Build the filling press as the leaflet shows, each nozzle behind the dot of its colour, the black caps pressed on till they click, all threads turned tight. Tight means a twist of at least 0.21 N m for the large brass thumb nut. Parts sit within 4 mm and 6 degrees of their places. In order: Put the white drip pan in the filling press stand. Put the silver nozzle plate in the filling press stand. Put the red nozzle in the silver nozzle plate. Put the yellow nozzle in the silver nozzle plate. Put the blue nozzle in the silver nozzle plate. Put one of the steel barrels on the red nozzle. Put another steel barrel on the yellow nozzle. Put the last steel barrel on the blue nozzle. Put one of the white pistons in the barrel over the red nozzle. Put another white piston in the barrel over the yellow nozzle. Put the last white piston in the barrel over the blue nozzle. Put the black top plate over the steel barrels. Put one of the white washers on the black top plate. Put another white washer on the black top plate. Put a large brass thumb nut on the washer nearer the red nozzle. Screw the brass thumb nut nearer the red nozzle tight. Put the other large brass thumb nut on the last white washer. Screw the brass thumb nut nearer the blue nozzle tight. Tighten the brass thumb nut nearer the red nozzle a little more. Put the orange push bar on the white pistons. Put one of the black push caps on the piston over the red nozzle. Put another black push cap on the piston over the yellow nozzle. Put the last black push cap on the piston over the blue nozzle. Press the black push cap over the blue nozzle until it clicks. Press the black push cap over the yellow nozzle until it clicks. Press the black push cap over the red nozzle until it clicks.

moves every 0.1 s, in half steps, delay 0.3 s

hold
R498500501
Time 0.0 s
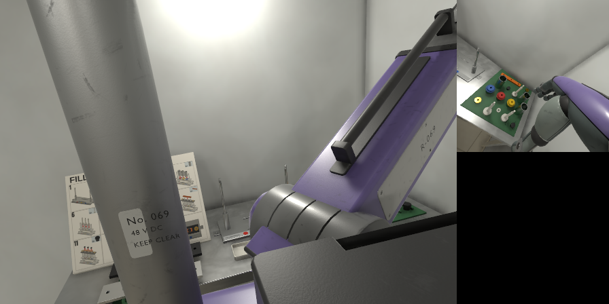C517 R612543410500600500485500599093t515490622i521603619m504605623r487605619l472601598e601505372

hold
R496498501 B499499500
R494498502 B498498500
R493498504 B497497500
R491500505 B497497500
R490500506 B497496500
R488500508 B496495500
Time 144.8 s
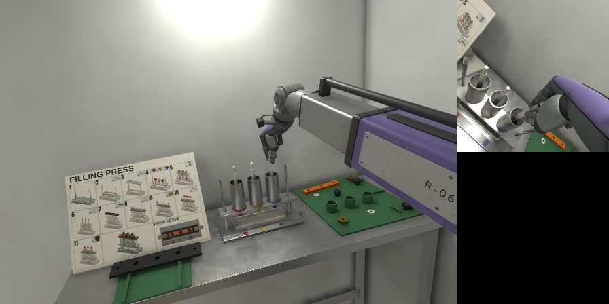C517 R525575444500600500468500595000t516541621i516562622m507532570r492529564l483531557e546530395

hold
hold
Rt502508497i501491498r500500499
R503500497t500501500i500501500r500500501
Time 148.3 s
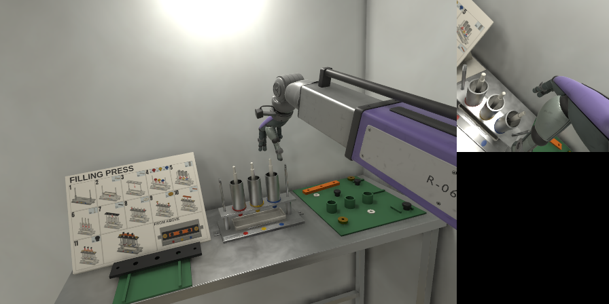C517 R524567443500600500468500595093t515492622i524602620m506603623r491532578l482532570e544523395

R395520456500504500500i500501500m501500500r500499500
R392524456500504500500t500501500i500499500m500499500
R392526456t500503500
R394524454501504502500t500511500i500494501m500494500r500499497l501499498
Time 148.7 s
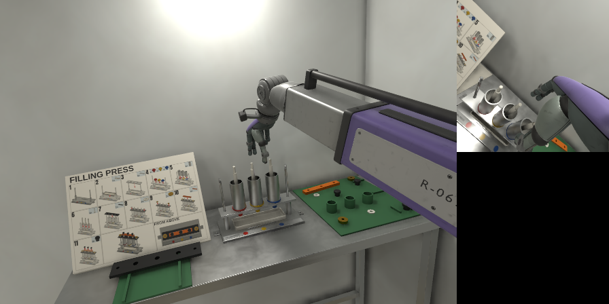C517 R512568438500600500470500595076t515502622i524592622m506593623r491532578l482532570e534524391

R394522454500504503500t500501500i501500500m500499500r500500499l500500501
R394524454498504501500t500500499i500500501m500499500
R392526456498504501500t500497500r500501501
R392526456500504500500
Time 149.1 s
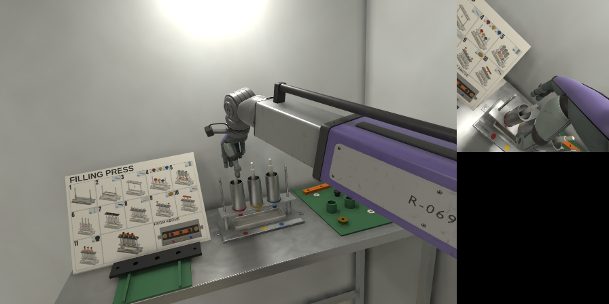C517 R488573429500600500473500596069t515507622i524590623m506591623r491531577l482532569e511529382

R395528456501504502500t500499500
R397536457500504500500
R398540456500504500500
R402548458498504501500
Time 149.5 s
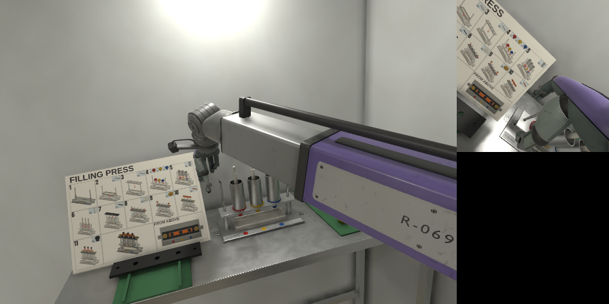C517 R470578422500600500476500597072t515505622i524591622m506591623r491532578l481532571e496532377

R406556460500504503500
R413568464
R421580468501502502500
R438590474500502500500
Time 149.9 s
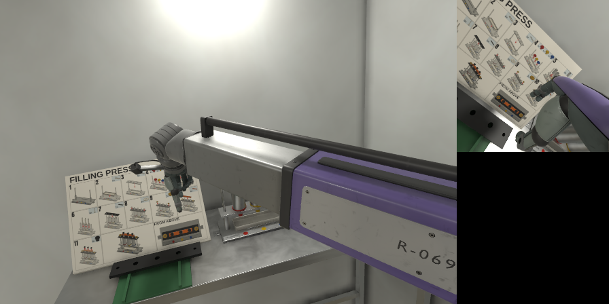C517 R449586413501600500478500598072t515504622i524591623m506591623r492532578l481532571e478539370

R455596478
R474586488
R489566494
R497540497
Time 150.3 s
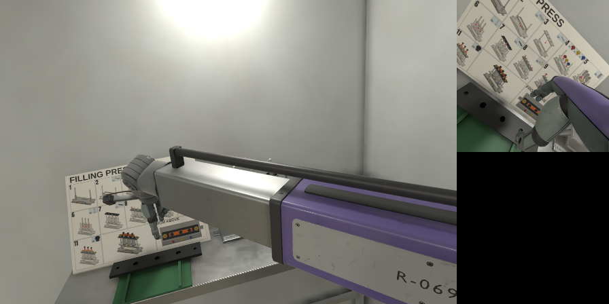C517 R432604407500600500480500598072t515504622i524591623m506591623r492532578l481532571e461556365

hold
R503502500
hold
hold
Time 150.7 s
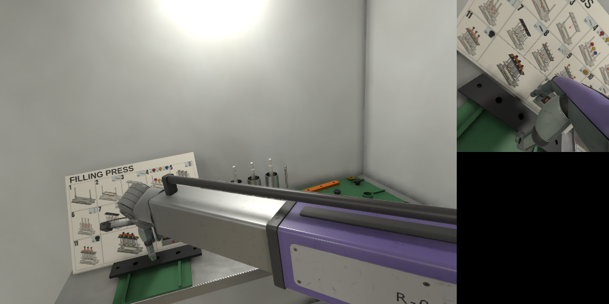C517 R430616406500600500480500598072t515504622i524591623m506591623r492532578l481532571e459564364

hold
hold
hold
R500496500
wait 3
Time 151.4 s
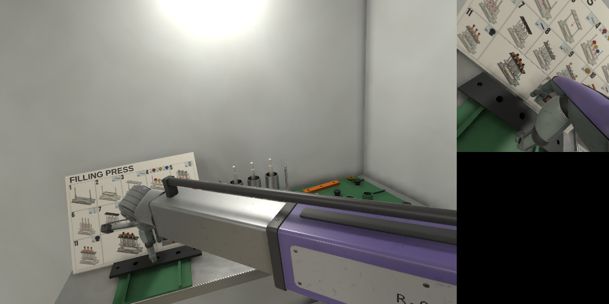C517 R430616406500600500480500598072t515504622i524591623m506591623r492532578l481532571e460565365

R504510499
R503524500
R502534499
R502534499
R503526497
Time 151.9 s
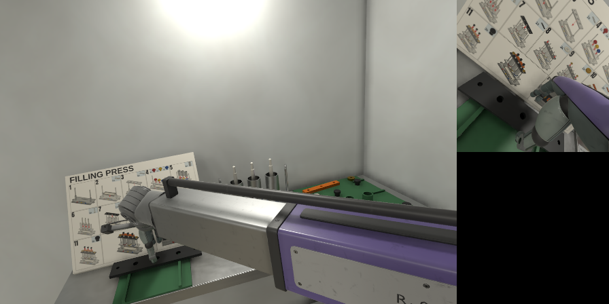C517 R430618406500600500480500598072t515504622i524591623m506591623r492532578l481532571e459565365

R503514500
hold
hold
R502498499
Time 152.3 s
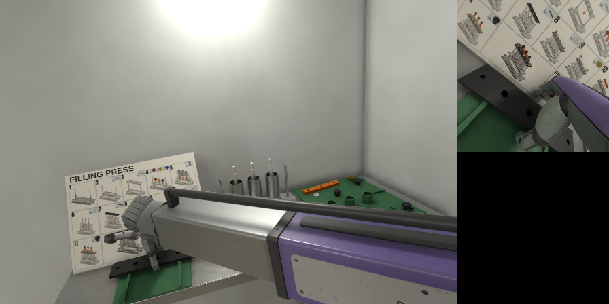C517 R430624406500600500480500598072t515504622i524591623m506591623r492532578l481532571e459571365

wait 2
Rt500503500i500497501m500497500
Rt500505500i500495501m500495500
hold
Rm500495500
Rt500502500m500495500
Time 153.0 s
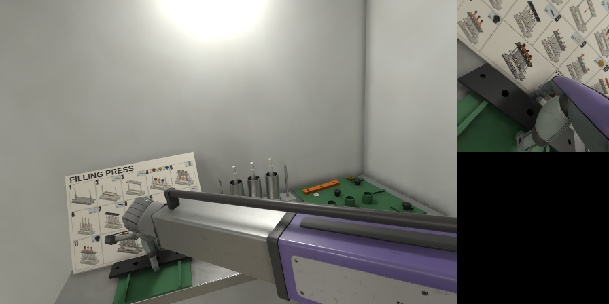C517 R430624406500600500480500598068t515506622i524589623m506589623r492532578l481532571e459572365

Rt500502500m500495500
Rt500502500i500504499m500495500
Rt500503500m500495500
Rt500503500m500495500
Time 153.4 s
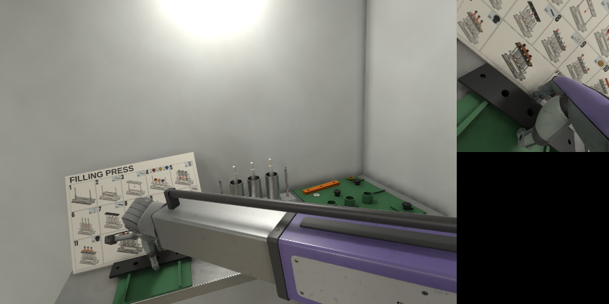C517 R430624406500600500480500598060t515510622i524586623m506583623r492532578l481532571e459572365

Rt500504500m500499500
Rt500505499i500498500m500497499r500499499l501500499
Rt500512498i500494501m500493498r500499496l501499497
Rt501518497i499491501m500489497l502499496
Rt501516498r500499496l502499496
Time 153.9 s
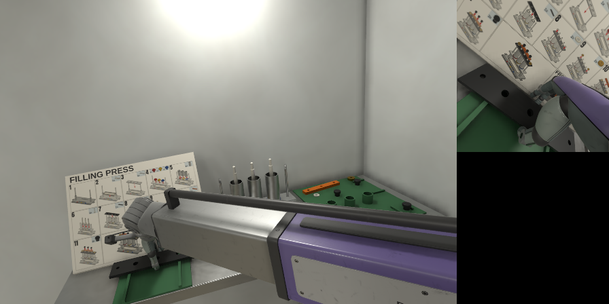C517 R430624406500600500480500598058t515512622i524590623m506580623r492532578l482532571e459572365

Ri500495500m500487497r500499496l502500496
Rt500515497r500499496l502500496
R502488499t500516497m500486497r500499496l501499496
R502470499r500499496l501499496
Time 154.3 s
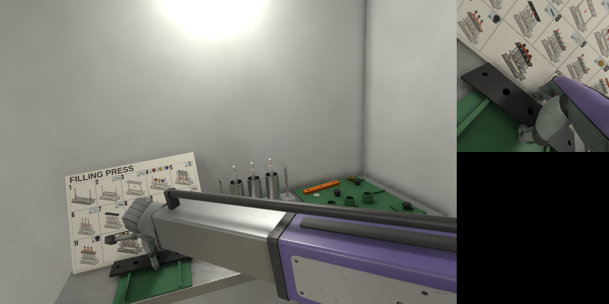C517 R430624406500600500480500598052t516515622i523583624m506581623r492530574l483531566e459572365

R504442499
R506412500t499516497r500499496l500500497
R513394502
R518382505r500499496
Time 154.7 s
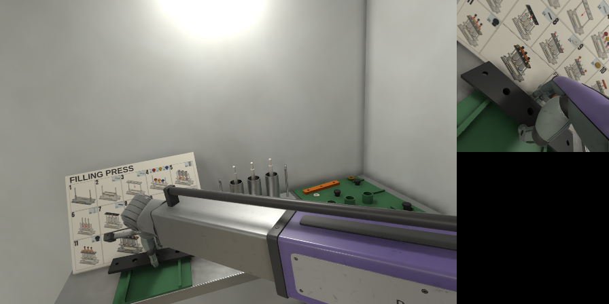C517 R430619406500600500480500598052t516515622i523582623m506580623r492529570l484530561e460567365

R528382510r500500496l500501498
R536386514500502500500
R547390520
R556396525r500500497
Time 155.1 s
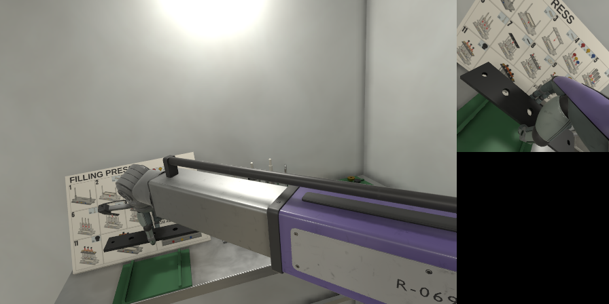C517 R432601407500600500480500598052t516515622i523582623m506581623r492528567l483530558e461554365

R567404529
R577414531
R586426534
R592436539
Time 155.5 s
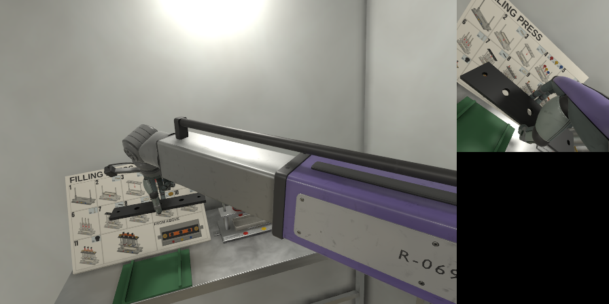C517 R441581411500600500481500598052t516515622i524582623m506581623r492529565l483531557e468536368

R598444542
R602454544
R606462546
R606470546
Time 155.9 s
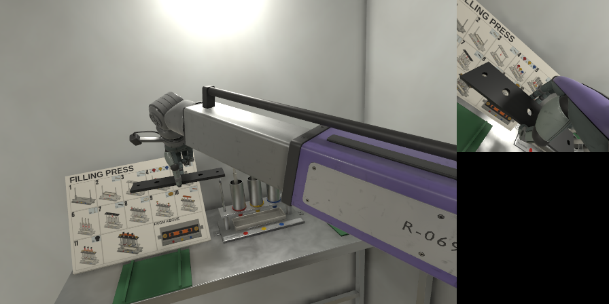C517 R457567418500600500481500598052t516515622i524582623m506581623r492528564l483531556e482524373

R609476546
R609484546
R610488547
R610492547
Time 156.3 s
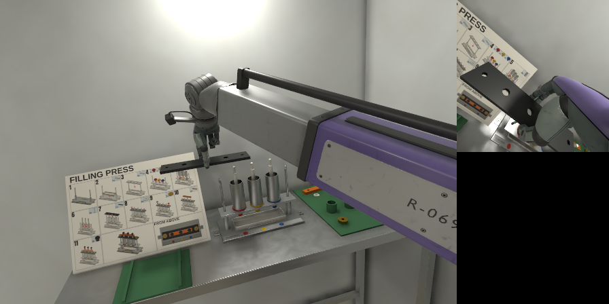C517 R480561428500600500481500598052t516515622i524582623m506581623r492528564l483531556e504517382

R605506544
R594526538
R569540527
R540542516
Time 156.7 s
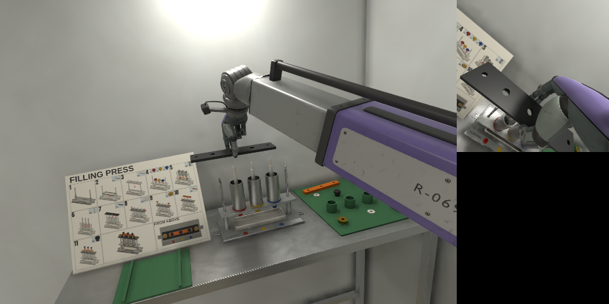C517 R500560437500600500481500598052t516515622i524582623m506581623r492528564l483531556e521517390

R515530505
hold
R503502497
hold
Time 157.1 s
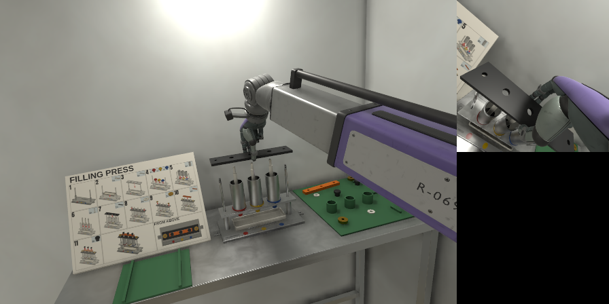C517 R509567441500600500481500598052t516515622i524582623m506581623r492528564l483531556e529522393

hold
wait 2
R503498497499496498500
R502500496497494497500
R503506497
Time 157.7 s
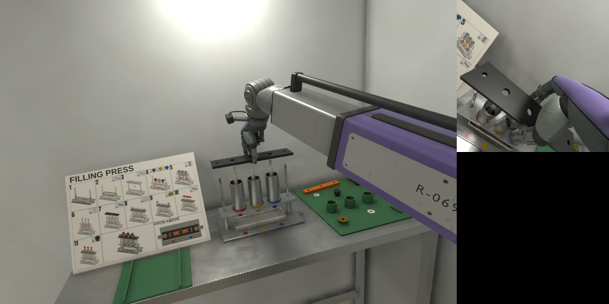C517 R509568441500600500481500598052t516515622i524582623m506581623r492528564l483531556e529524393

R503510497499498498500
R503514497
R503514497
R502516499
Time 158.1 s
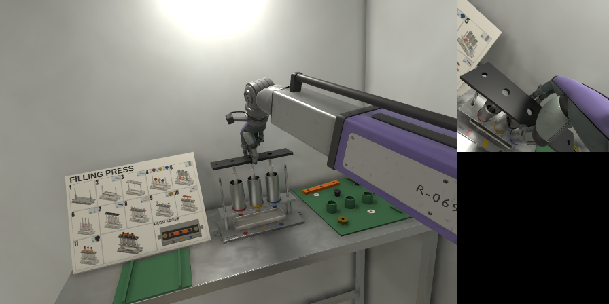C517 R509570441502600499479502598052t516515622i524582623m506581623r492528564l483531556e529525393

R502516499
R502516499
R503518497
R503518497
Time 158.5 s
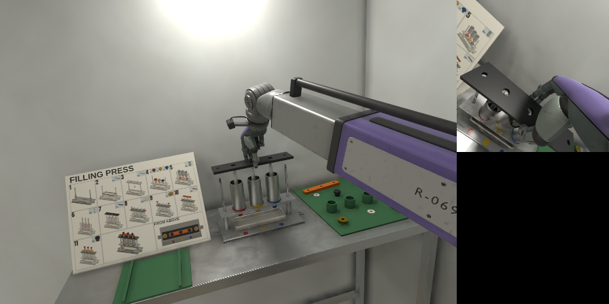C517 R509573441502600498478502598052t516515622i524582623m506581623r492528564l483531556e529528393

R503516497
R504508499
hold
hold
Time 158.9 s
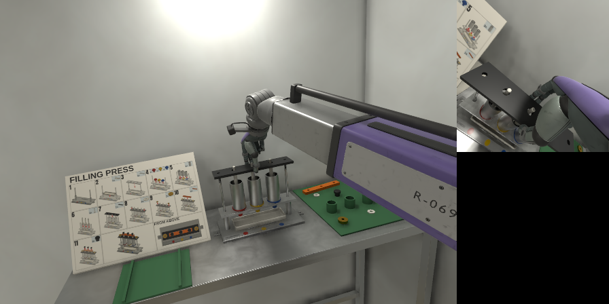C517 R509577441502600498478502598052t516515622i524582623m506581623r492528564l483531556e529532393

hold
hold
hold
R503498497
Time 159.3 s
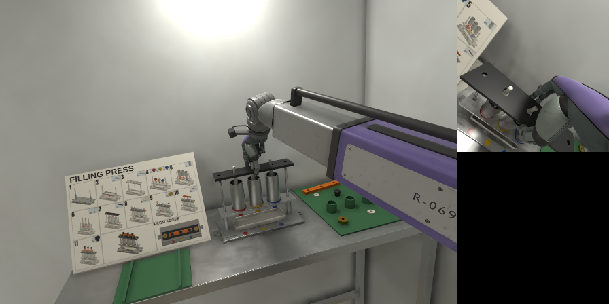C517 R510578441502600498478502598052t516515622i524582623m506581623r492528564l483531556e529532393

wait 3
R503500497
R503504497
R503506497
R502506499
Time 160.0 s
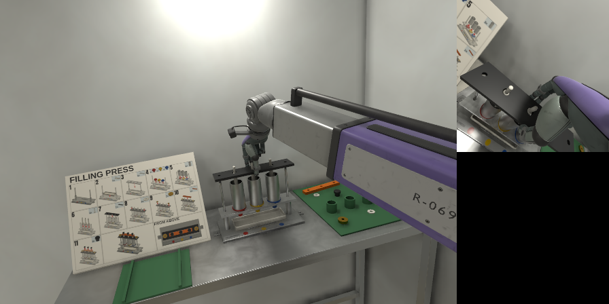C517 R510578441502600498478502598052t516515622i524582623m506581623r492528564l483531556e529532393

R502504499
hold
hold
hold
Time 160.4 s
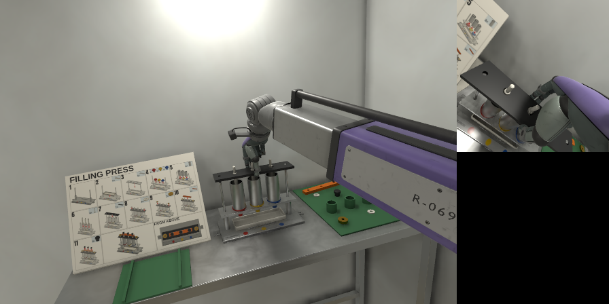C517 R510580441502600498478502598052t516515622i524582623m506581623r492528564l483531556e529534393

R503508497
R503518497
R503522497
R503516497
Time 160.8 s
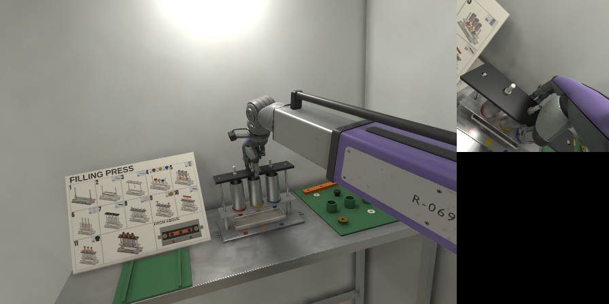C517 R510580441502600498478502598052t516515622i524582623m506581623r492528564l483531556e529534393

hold
hold
hold
R503500497t500512498i500498500m500489498
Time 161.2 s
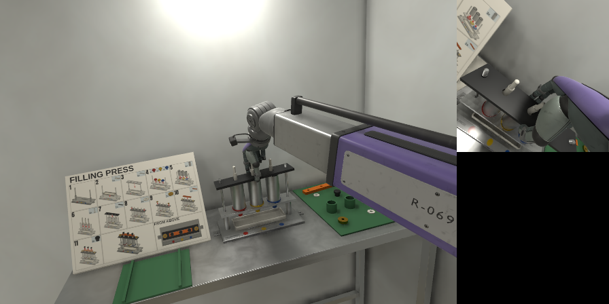C517 R510585441502600499478502598052t516515622i524582623m506581623r492528564l483531556e529538393

Rt500504499i500499500m500496499r500500499
Rt500499500i500501500m500501500r500500501
Rr499500500
Rt500499500i500501500m500501500r500500499
Rt500499500i500501500r500500499
Rt500497500i500503500m500502500
R503492500t500492500i500507499m500508500r500500503l500500504
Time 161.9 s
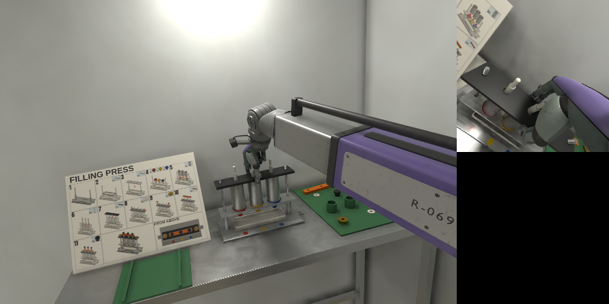C517 R510585441502600499478502598055t516513622i524584623m506583623r492528565l483531557e529538393

R503476500r500499505l500500505
R502458499m500505500r499501508l500501510
R503434497t499498500i500501500l500500505
R502418499r499501504l500500503
R504424499i500499500r500501503l500500505
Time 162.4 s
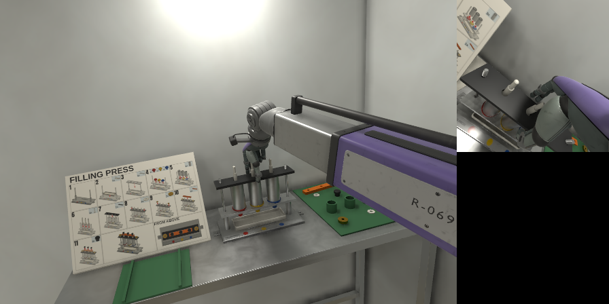C517 R510583441502600498478502598069t516506622i524590623m507590623r492528568l483531560e529537393

R502444499r500501503
R502470499
R502488499r500501502
Rl500501502
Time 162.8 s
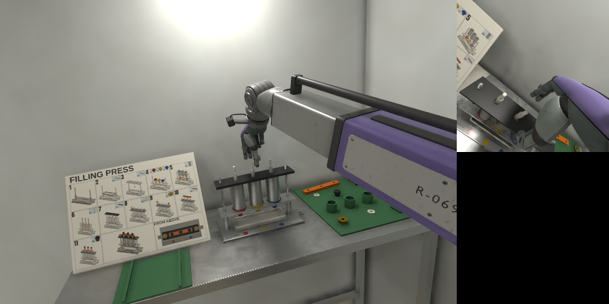C517 R510569441502600499478502598070t515505622i524590623m507590623r492529575l482531566e529526393

Rr500501501
hold
Ri500501500m500499500
Rt500496500i498504499m499488498
Rt500491501i495509498m498467489
Rt500487500i493511496m499454475
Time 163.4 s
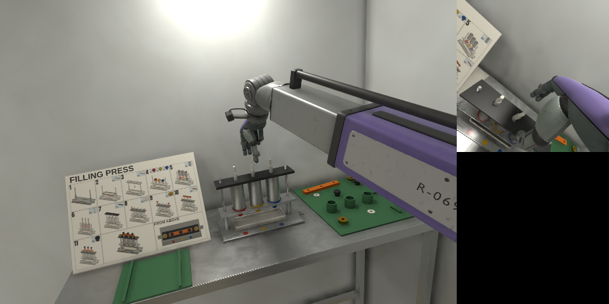C517 R510567441502600498478502598070t515505622i524590623m507590623r492531578l482532570e529523393

Rt501488500i494510497m501460469
Rm501479479
Rm501493490
Rt500499500m500496493
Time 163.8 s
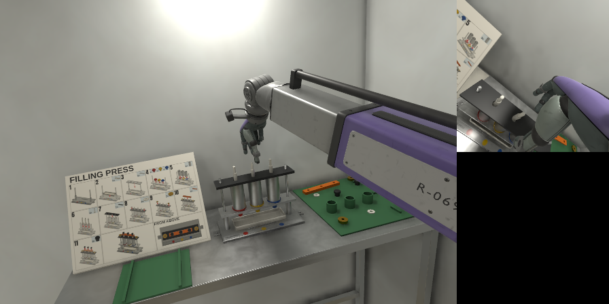C517 R510567441502600498478502598066t514495622i518600620m505552608r492531578l482532570e529523393

hold
R513502497t500504500i500497501m500498495
R529508496t500507500i500494502
R554520495t500510500i500491503
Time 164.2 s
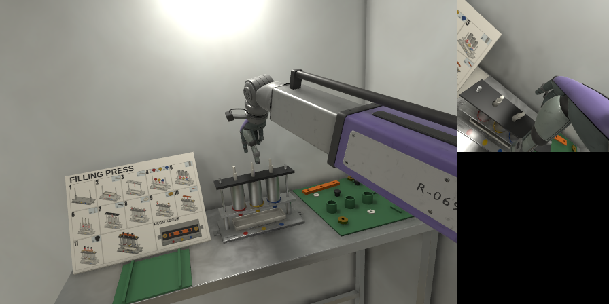C517 R510567441502600498478502598066t515490622i516603619m506538590r492531578l482532570e529523393

R580532494t500511500i499490503
R601542491500502500500t500510497i499490498
R608546490t500511490i499489491
R611546491501504502500t500510487i500489486
